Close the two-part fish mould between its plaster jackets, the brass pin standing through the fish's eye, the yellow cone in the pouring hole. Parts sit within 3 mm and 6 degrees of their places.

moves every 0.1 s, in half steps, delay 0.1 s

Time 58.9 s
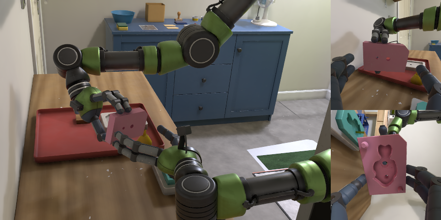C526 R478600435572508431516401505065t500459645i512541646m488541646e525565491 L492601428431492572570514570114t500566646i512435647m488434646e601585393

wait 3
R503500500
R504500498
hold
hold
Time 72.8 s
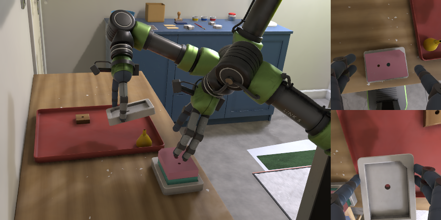C526 R476611474509598481482520596092t500447646i512556647m488556647e551580501 L514604433449586496500505600108t500563646i512438646m488438647e622584390

R532482401483512440500 L511476496482540574500
R533484402483514440500 L509476494482540574500
R532484404484514441500 L508478493482538574500
R532486404484512441500 L499480494484536568500
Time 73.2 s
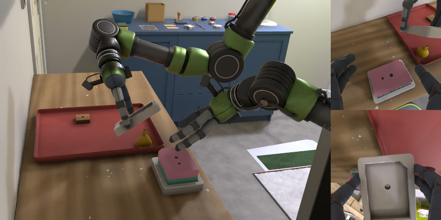C526 R482608457542586470500533594092t500447646i512556647m488556647e544577497 L515599432417555505519520596109t500563646i512437646m488438647e640580384

R531486406483512442500 L492484497486532562500
R529488414484512448500 L479488502488524549500
R524490428488510456500 L472496504492518534500
R520492447490508467500 L471500506496510519500
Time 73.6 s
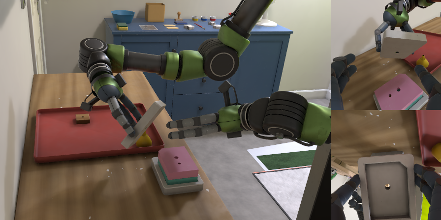C526 R488606440565564459519538591092t500447646i512556647m488556647e540575494 L512596432405524518526535590109t500563646i512437646m488438647e644578386

R514494465494506478500 L475502506
R509494482497504488500
L495500504
hold
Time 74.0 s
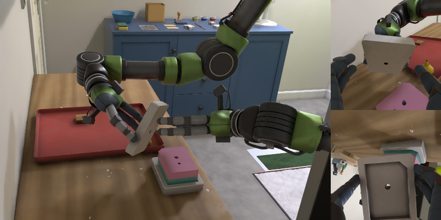C526 R490605434572553455527538589092t500447646i512556647m488556647e539574492 L508596433404519520526538589109t500563646i512437646m488438647e641580387

L502498501
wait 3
R503498502
hold
hold
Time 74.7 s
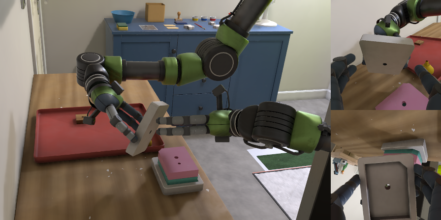C526 R490605434572553455527538588092t500447646i512556647m488556647e539574492 L508596433404519520526538589109t500563646i512437646m488438647e641580387

hold
R502498501 L494500501
L485500504498500499500
L472502507
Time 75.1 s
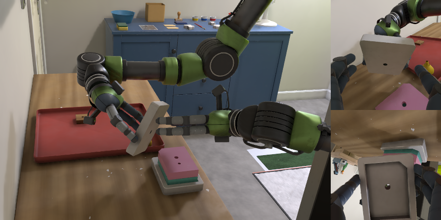C526 R490605434572553455527538588092t500447646i512556647m488556647e539574492 L507596433404519520527538589109t500563646i512437646m488438647e640580388

L466504509498500496500
L463506510
L467506508
L475504506
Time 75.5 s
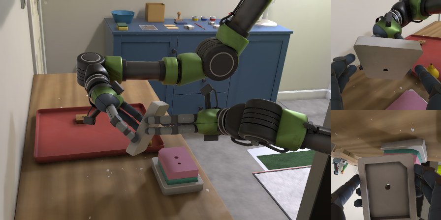C526 R490605434572553455527538588092t500447646i512556647m488556647e539574492 L500597434404521520527538588109t500563646i512437646m488438647e633582389

L486502505
L493500502
hold
hold
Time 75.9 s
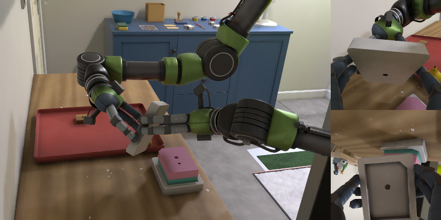C526 R490605434572553455527538588092t500447646i512556647m488556647e539574492 L498598435404521520527538588109t500563646i512437646m488438647e631583390

hold
Lt500497499i500505500m500503499
Lt500496499
Lt500496500i500505500m500504500
Lt500495500i500506500m500505500
Lt500494500i500506500m500506500
Li500506500
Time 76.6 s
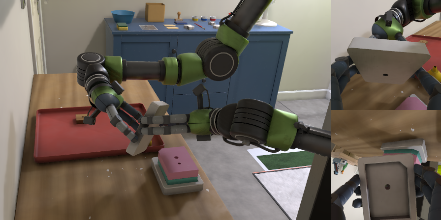C526 R490605434572553455527538588092t500447646i512556647m488556647e539574492 L498598435404521520527538588097t500558645i512444646m488443647e631583390

Lt500501500i500501500m500505500
Lt500494501i500505501
Lt500484501i500512501m500510501
Lt500474500i500518501m500517501
Lt500474499i500519500m500518500
Lt500474499i500520500m500519500
Li500521500
Lm500520500
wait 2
R502500501t500512500i500490501m500490501
Rt500501500i500500501m500500501
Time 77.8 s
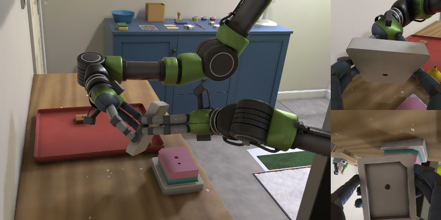C526 R490605434572553455527538588093t500446645i512556647m488556647e539574492 L498598435404521520527538588092t500555645i512446647m488446646e631583390

Rt500499500i500502500m500502500
Rt500498500i500503500m500503500
Rt500497500i500503500m500503500
Rt500492500i500505500m500505500
Ri500503499m500503499
Rt500495500
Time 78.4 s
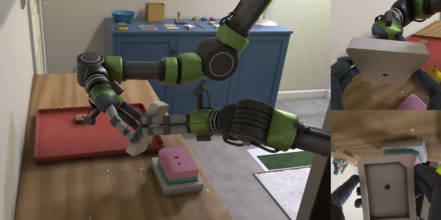C526 R490605434572553455527538588105t500440645i512561647m488561647e539574492 L498598435404521520527538588092t500555645i512446646m488446646e631583390

Rt500499500
hold
R502496501
R498494503
R488488509
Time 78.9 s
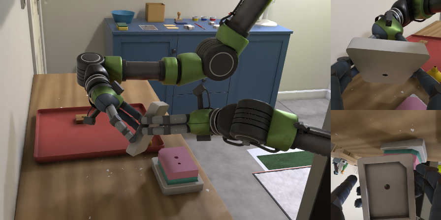C526 R490605434572553455527538588108t500437645i512562646m488562646e539574493 L498598435404521520527538588092t500555645i512446647m488446646e631583390

R479482514
R475478516
R477480518
R483484512
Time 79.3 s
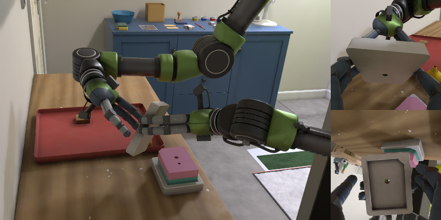C526 R486602437572553455527538588108t500437645i512562646m488562646e535572493 L498598435404521520527538588092t500555645i512446647m488446646e631583390

hold
hold
hold
R501496506499500504500 L506498499495504506500
R499496512500500507500 L506498499488506513500
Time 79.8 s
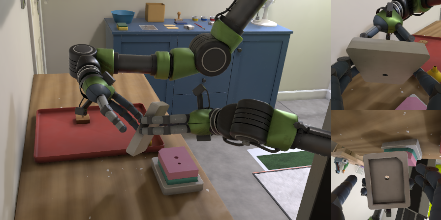C526 R485601438572553455527538588108t500437645i512562646m488562646e534572493 L498598435404521520527538588092t500555645i512446647m488446646e631583390

R496494519500502513500 L510496497476512522500
R492492527501504518500 L511496496466518532500
R490490537501504526500 L514494495456524542500
R487488548502504531500 L514494495451526548500
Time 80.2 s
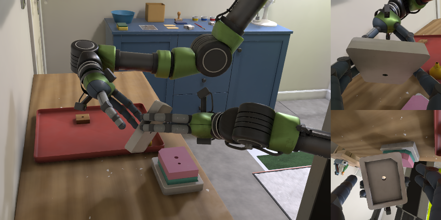C526 R483600441566559454525540588108t500437645i512562646m488562646e537573495 L499598434404511526527555579092t500555645i512446647m488446646e633582390

R484484555504506538500 L514494495448528549500
R480484563504506541500 L512496494447530548500
R480482567506506545500 L515496494447530548500
R480482567506506545500 L513496492446532549500
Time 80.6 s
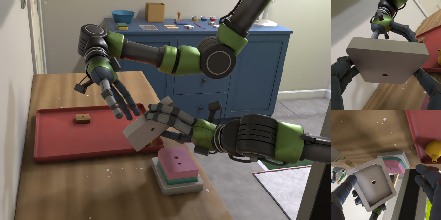C526 R479598451549574454518543588108t500437645i512562646m488562646e541576499 L501597434409494542518583552092t500555645i512446647m488446646e634582392

R480482567508504546500 L513496492444532548500
R480484567509504544500 L512496494444532545500
R480484567510504543500 L512498494444532545500
R480484567512504544500 L512498494445532544500
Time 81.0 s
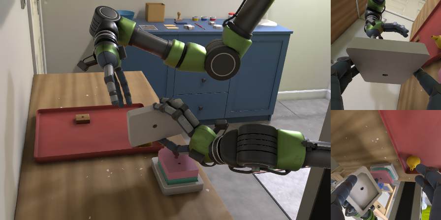C526 R474595463525586456509543590108t500437645i512562646m488562646e546578503 L503596433423487562499598519092t500555645i512446647m488446646e633582394

R480484567513502542500 L512500494443534542500
R480484567515502544500 L512500494443534542500
R480484567516502542500 L512502494442534541500
R479484564516502542500 L512502494443534540500
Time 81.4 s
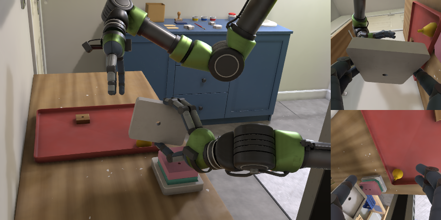C526 R470593475501593463500537593108t500437645i512562646m488562646e550580505 L506596432441494580474596488092t500555645i512446647m488446646e629583396

R479484564517502540500 L512504494441534538500
R481486566519502542500 L514504495441536536500
R480486567520502540500 L514506495439536534500
R478486566523500540500 L514506495439536534500
